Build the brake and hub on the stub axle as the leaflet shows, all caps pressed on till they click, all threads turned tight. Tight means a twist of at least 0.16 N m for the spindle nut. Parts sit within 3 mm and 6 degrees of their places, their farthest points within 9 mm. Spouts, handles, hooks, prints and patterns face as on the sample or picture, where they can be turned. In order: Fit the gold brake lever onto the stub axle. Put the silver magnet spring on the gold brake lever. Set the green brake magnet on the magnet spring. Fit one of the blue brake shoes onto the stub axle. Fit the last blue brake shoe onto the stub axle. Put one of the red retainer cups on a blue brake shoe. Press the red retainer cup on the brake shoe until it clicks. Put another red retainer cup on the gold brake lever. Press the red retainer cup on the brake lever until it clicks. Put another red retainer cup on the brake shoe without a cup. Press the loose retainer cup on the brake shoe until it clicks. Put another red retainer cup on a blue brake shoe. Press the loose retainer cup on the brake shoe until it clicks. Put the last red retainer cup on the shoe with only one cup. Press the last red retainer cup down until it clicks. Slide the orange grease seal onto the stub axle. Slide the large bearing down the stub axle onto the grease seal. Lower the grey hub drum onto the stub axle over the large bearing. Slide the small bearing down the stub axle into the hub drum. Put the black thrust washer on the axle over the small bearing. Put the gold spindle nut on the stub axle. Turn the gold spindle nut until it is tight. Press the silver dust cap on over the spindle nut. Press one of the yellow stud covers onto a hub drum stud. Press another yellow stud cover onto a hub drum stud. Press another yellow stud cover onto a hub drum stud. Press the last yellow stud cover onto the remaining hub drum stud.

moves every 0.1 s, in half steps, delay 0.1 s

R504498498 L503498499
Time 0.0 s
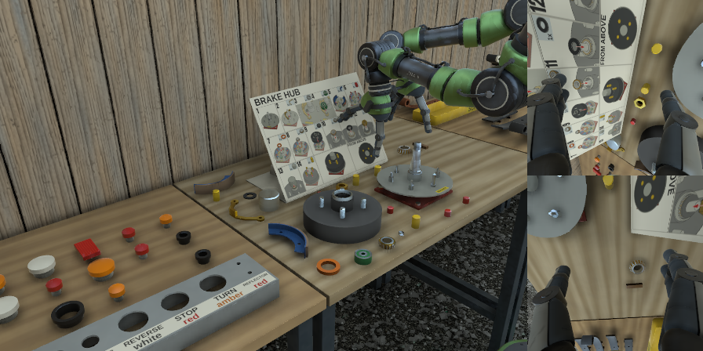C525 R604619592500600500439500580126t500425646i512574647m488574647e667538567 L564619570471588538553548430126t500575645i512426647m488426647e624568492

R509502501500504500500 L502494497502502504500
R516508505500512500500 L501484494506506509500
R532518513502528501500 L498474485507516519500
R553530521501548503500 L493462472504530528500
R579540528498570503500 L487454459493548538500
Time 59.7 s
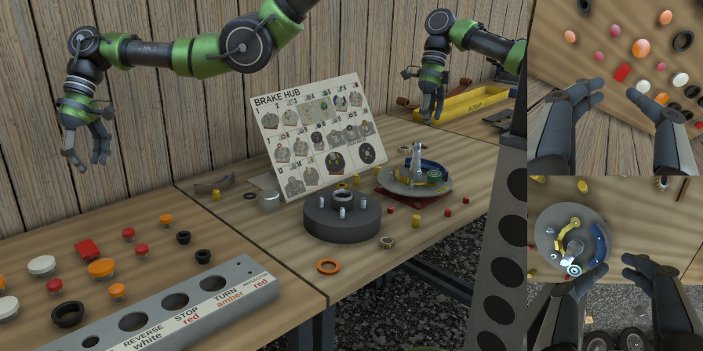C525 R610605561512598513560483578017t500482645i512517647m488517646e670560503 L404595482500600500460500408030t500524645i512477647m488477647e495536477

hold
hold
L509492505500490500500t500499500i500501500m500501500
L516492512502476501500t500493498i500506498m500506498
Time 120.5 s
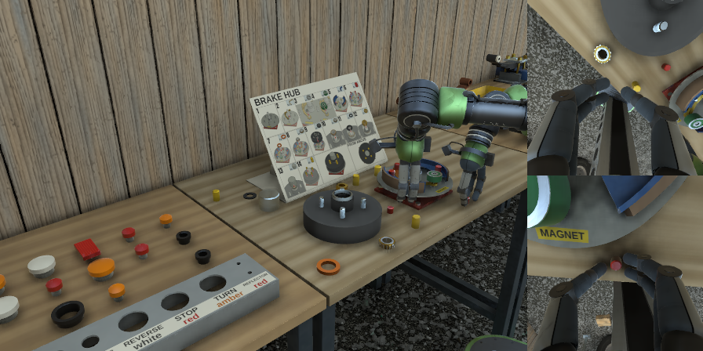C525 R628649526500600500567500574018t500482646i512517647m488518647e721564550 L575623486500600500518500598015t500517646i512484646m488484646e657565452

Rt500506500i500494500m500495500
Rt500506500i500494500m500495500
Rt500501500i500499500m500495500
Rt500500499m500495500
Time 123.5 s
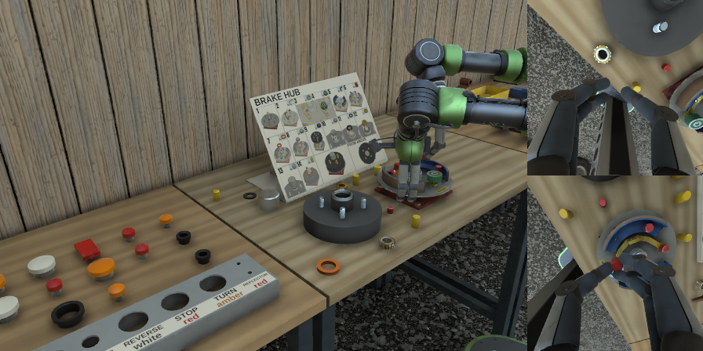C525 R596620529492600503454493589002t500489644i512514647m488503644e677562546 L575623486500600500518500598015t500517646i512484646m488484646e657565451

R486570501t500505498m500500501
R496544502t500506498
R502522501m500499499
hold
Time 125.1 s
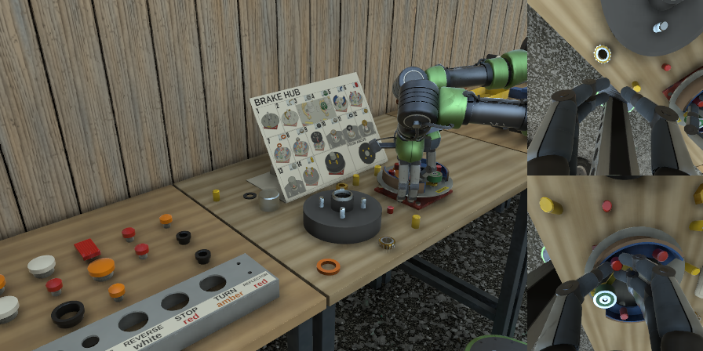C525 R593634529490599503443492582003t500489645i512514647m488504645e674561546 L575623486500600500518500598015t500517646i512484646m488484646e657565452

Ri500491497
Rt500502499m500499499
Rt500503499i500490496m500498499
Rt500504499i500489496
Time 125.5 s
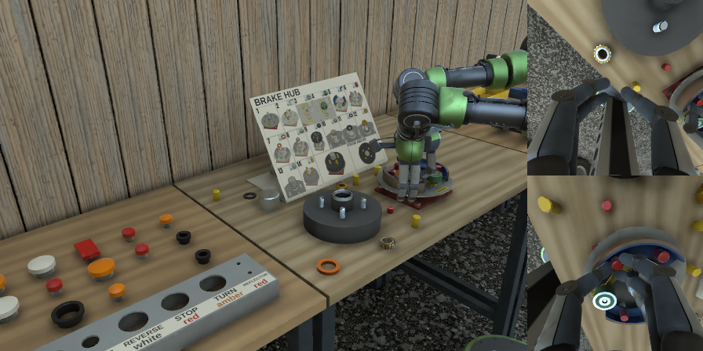C525 R593635529490599503443492582002t500489644i512514647m488504645e673561546 L575623486500600500518500598015t500517646i512484646m488484646e657565452

Rt500503499i500491497
Rt500501500i500497499m500499500
Rt500499500i500501500m500502500
Rt500497500i500502500m500503500
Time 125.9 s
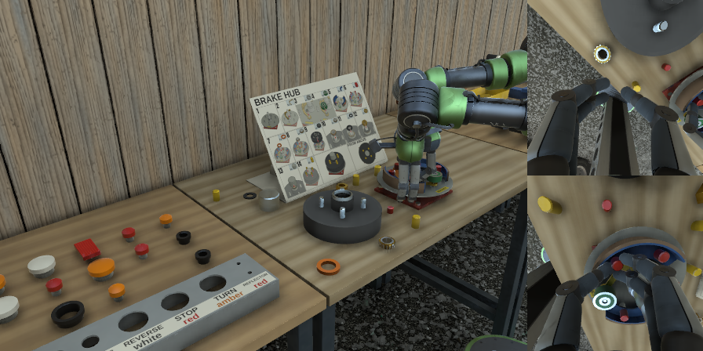C525 R593635529490599503443492582002t500490644i512515647m488503644e673561546 L575623486500600500518500598015t500517646i512484646m488484646e657565452

Rt500496500i500503499m500505500
Rt500495501
Rt500495501i500502500
R501500498t500494501
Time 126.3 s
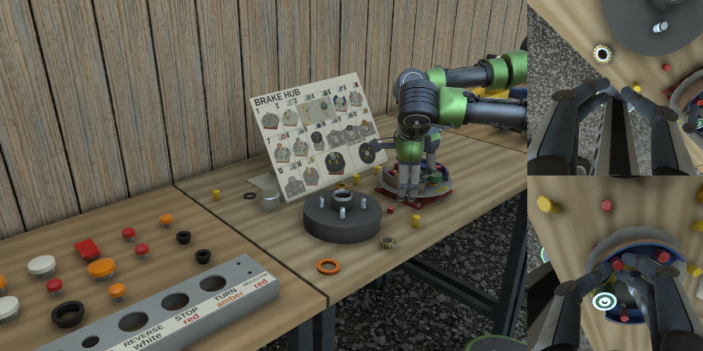C525 R593635529490599503443492582007t500489643i512518647m488508644e673561546 L575623486500600500518500598015t500517646i512484646m488484646e657565452

Ri500499500
Rt500493502
hold
Rt500493503i500499500
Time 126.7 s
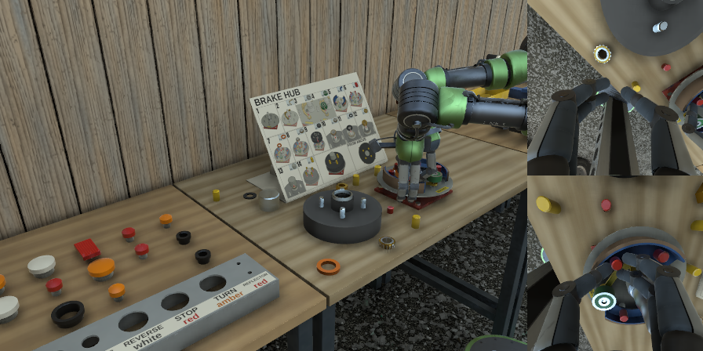C525 R593635530490599503443492582008t500488643i512518647m488508645e673561546 L575623486500600500518500598015t500517646i512484646m488484646e657565452

Rt500492503
hold
Rt500492503
Rt500492503
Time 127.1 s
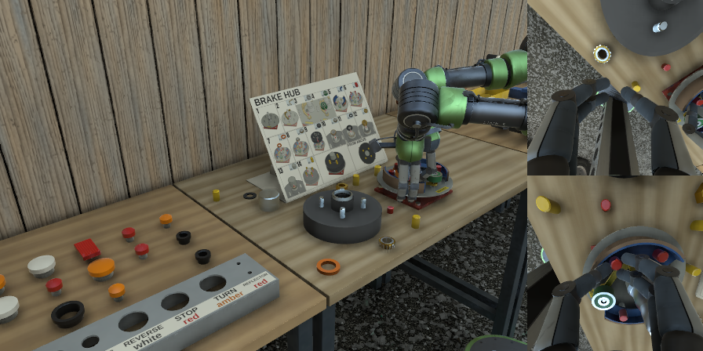C525 R593635530490599503443492582009t500487644i512517647m488508645e673561546 L575623486500600500518500598015t500517646i512484646m488484646e657565452

Rt500491503
hold
Rt500491503
hold
Rt500490503
R503498495
R503486495
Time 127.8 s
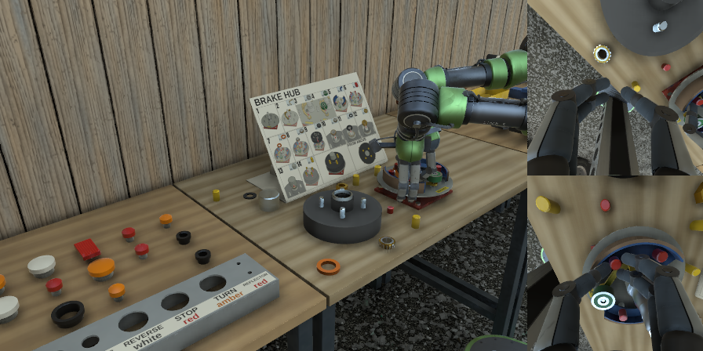C525 R593635530490599503443492582009t500486644i512517647m488508645e673561546 L575623486500600500518500598015t500517646i512484646m488484646e657565452

R502472497t500490503
R497468498499500494500
R491472504498500492500
R482482510495500485500
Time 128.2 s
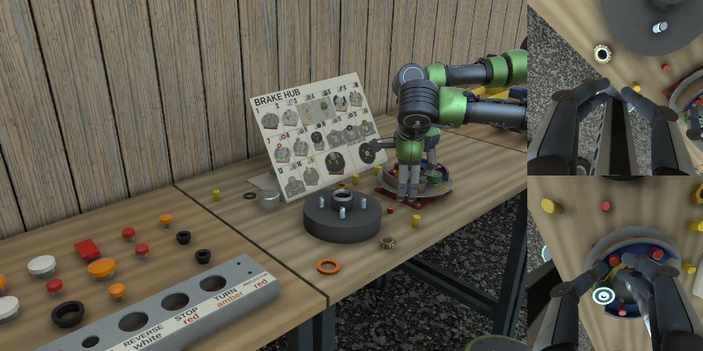C525 R593631530492600502443493582018t500478647i512517647m488508645e672561546 L575623486500600500518500598015t500517646i512484646m488484646e657565451

R478492517494500482500t500504499m500505501
R482500515t500506499i500499500m500506502
R489506510t500506499
R499510506t500503499m500504501
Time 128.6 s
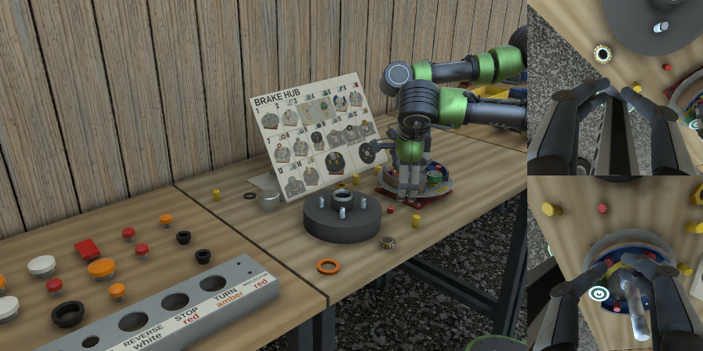C525 R590631532500600500443500582016t500482646i512517647m488513646e665558547 L575623486500600500518500598015t500517646i512484646m488484646e657565451

R503518502
R504532500
R504546500
R503546502
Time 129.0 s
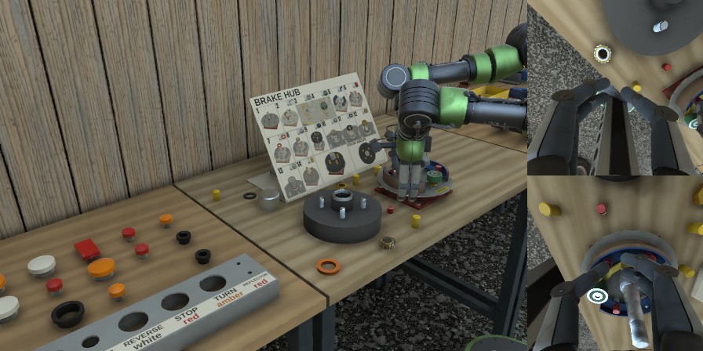C525 R590632531500600499443501582014t500485643i512516647m488516646e663557547 L576623485500600500518500598015t500517646i512484646m488484646e657565451

R501544506
Rt500497504
R499540509t500495505
Rt500495506
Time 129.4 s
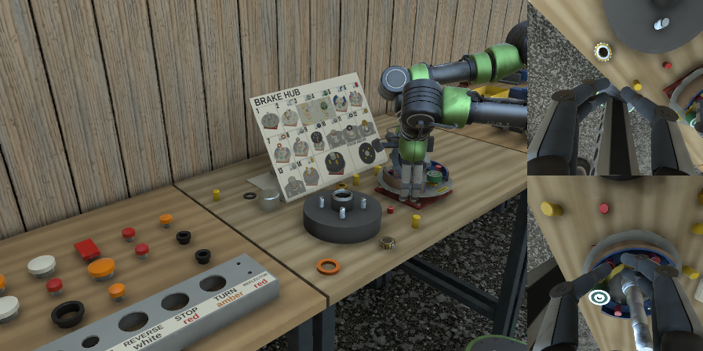C525 R590633531501600498443502582012t500487642i512516647m488516646e662556547 L576623485500600500518500598015t500517646i512484646m488484646e657565451

Rt500494506
R500536507t500494507 L495498504
R500522507t500493506 L495486504
R499506509t500493506 L495476509500498500500t500505500i500495500m500495501
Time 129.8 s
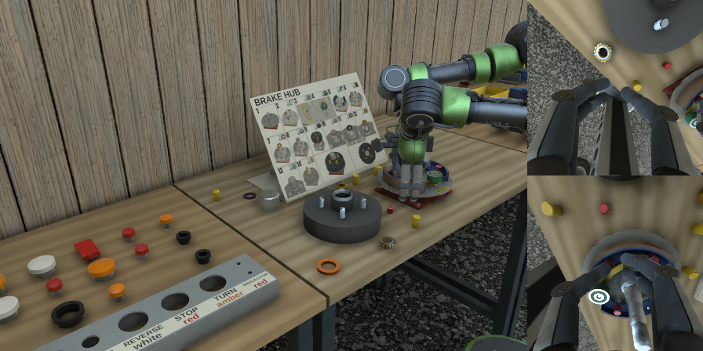C525 R590632531501600498443502582013t500486644i512516647m488516646e662556547 L576622486500600500518500598015t500517646i512484646m488484646e657565452

R499488513t500492505 L496476526500490500500
R495472523503506502500t500488504i500504500m500505500 L500488549500480500500
R489466552503516502500t500479501i500513499m500513500 L506514579500466500500
R482464583503526502500t500475498i500520499m500520500 L510538598500458500500
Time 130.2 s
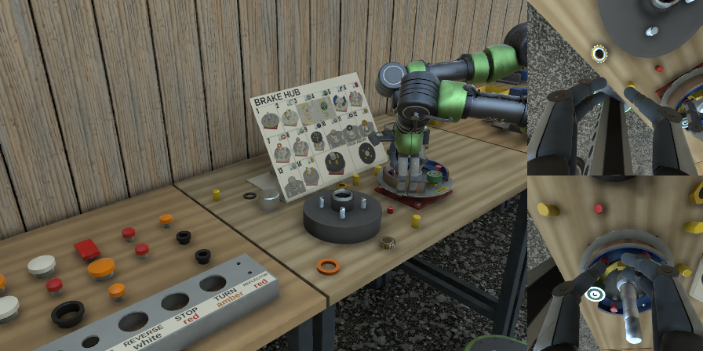C525 R588629535501600499445501583031t500472649i512520647m488520647e663557548 L574620492500600500509500600024t500521646i512480646m488480647e657565450

R479470614502534501500t500488497i500516500 L514560607502452501500
R479480633502540501500t500498497 L512572611502452501500
R484490645500544500500 L509582607502454501500
R492496650500546500500t500502499 L507584596502460501500
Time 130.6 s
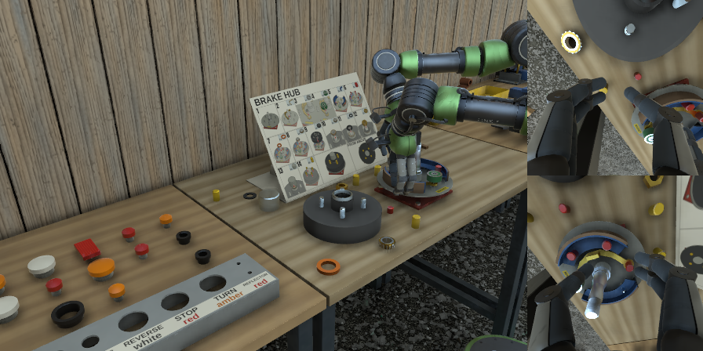C525 R585626553500600500462500593057t500461646i512536647m488536647e662556555 L576630508500600499484501599025t500522646i512480646m488480647e653565449

R504500650500548500500 L506576570502470501500
R517504649502548501500 L505560545503480502500
R530506645502550501500 L505536522
R544510642502550501500
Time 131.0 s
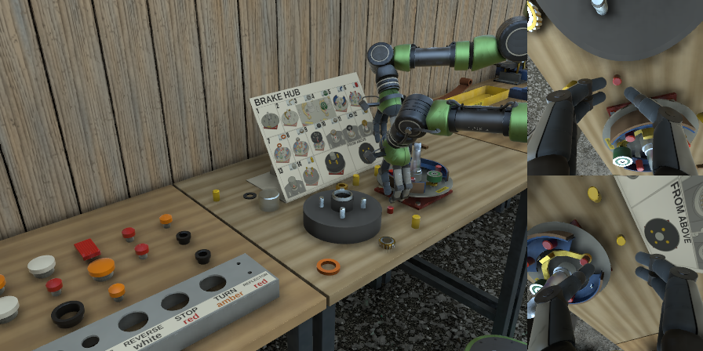C525 R585626574500600499484501599057t500462645i512536647m488536646e662555561 L576640517501600500471500596025t500522646i512480646m488480647e650565450

R559514637502548501500 L503506502
R569518632503548499500
R578522625501546498500
R585528618501546498500
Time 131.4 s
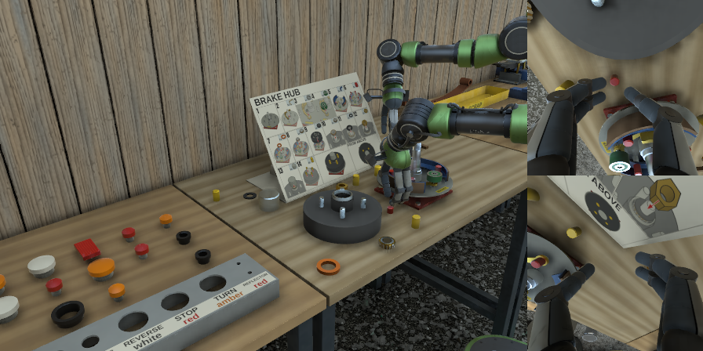C525 R594629598500600500513500599057t500462645i512536647m488536646e668556570 L577642518500600501470499595025t500522646i512480646m488480647e649565450

R591538608500542500500
R591546593502538501500
R571548567502528501500
R548544544503520499500
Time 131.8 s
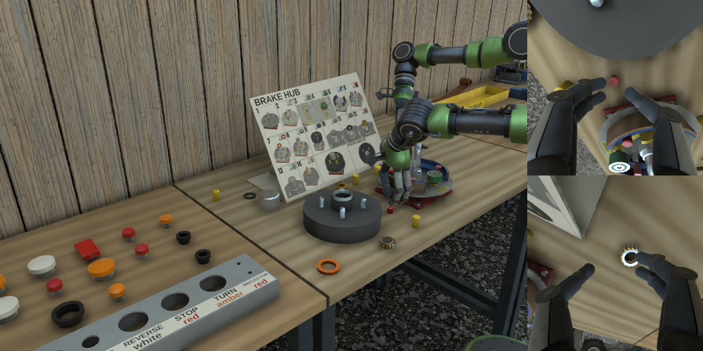C525 R606634612500600499532501595057t500462645i512536647m488536646e674557573 L577642518500600501470499595025t500522646i512480646m488480647e649565450

R527532521
hold
hold
hold
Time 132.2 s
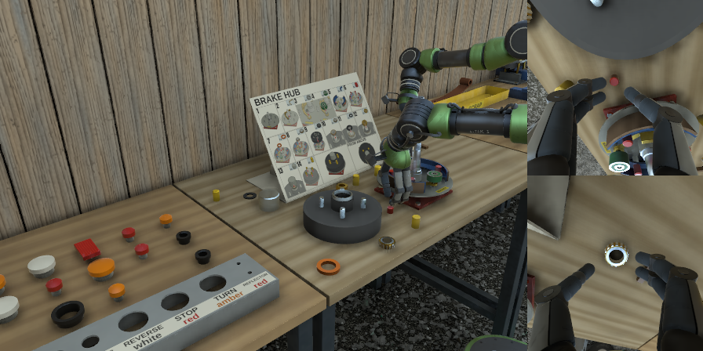C525 R611639617500600500538500592057t500462645i512536647m488536646e676557574 L577642518500600501470499595025t500522646i512480646m488480647e649565450

hold
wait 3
R500498496
hold
L504498498
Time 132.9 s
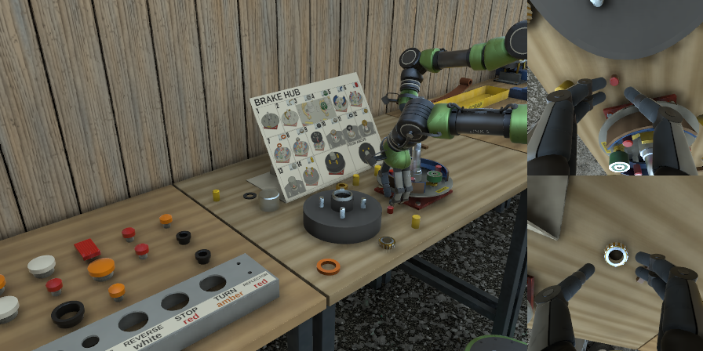C525 R611639616500600500538500592057t500462645i512536647m488536646e676558574 L577642518500600501470499595025t500522646i512480646m488480647e649565450

hold
hold
L501500498
hold
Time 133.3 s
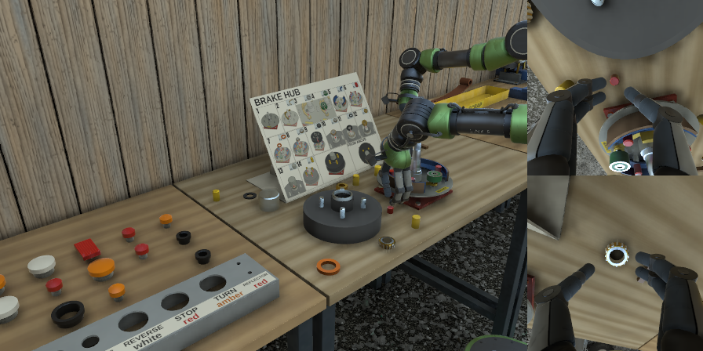C525 R611639616500600500538500592057t500462645i512536647m488536646e676558574 L577642518500600501470499595025t500522646i512480646m488480647e650565450

L500510500
L500522500
L500536500
L500542500
L500538500
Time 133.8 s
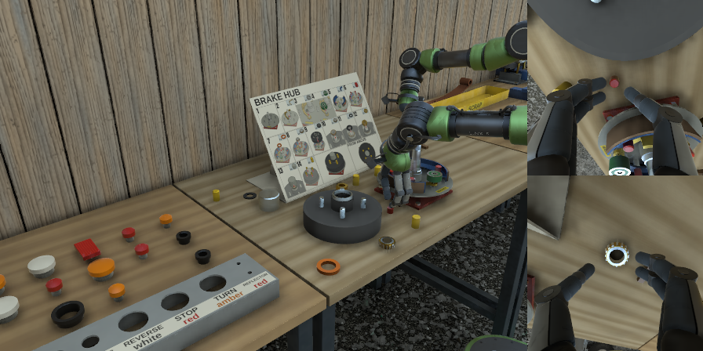C525 R611639616500600500538500592057t500462645i512536647m488536646e676558574 L577644518500600500470500595025t500522646i512480646m488480647e649565450

hold
hold
Lt500498500m500502500
Lt500494500i500505500m500506500
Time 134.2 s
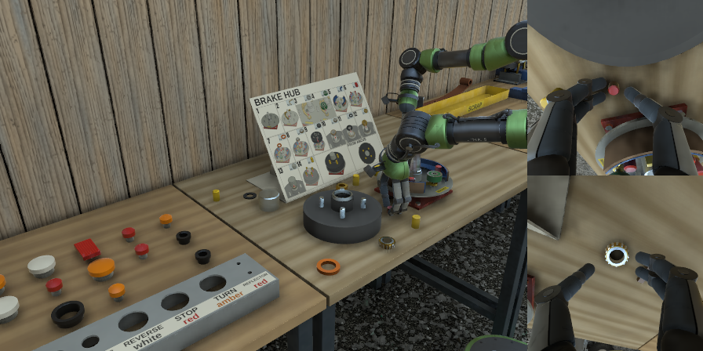C525 R610639616500600500538500592057t500462645i512536647m488536646e676558574 L577649518500600500470499595025t500522646i512480646m488480647e647566451

hold
Lt500494500i500505500m500506500
Lt500494500i500505500m500506500
Lt500494500i500505500m500506500
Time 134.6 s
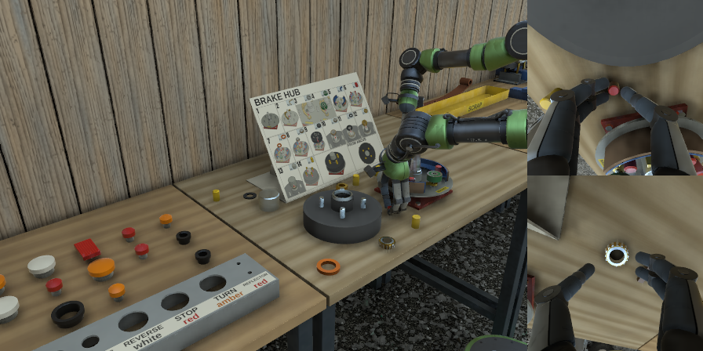C525 R611639616500600500538500592057t500462645i512536647m488536646e676558574 L577649518500600501470499595012t500515646i512484646m488486647e647566451

Lt500494500i500505500m500506500
Lt500500499i500500499m500506500
Lt500497499i500503499m500502499
Lt500494497i500506498m500503498
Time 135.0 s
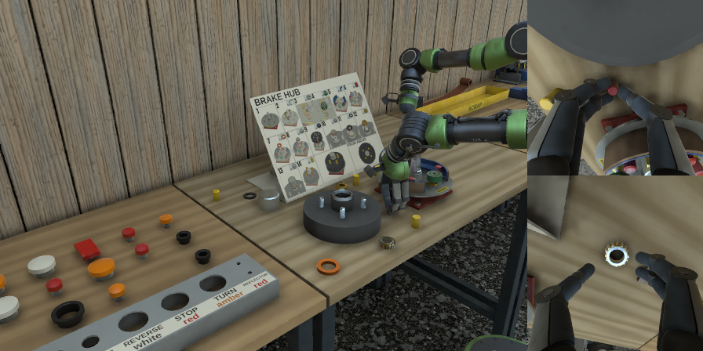C525 R611639616500600500538500592057t500462645i512536647m488536646e676558574 L577649518500600501470499595006t500512646i512485647m488492647e647566451

Lt500490496i500508497m500504497
Lt500494498i500506498m500502499
Lm500501500
Li500508497
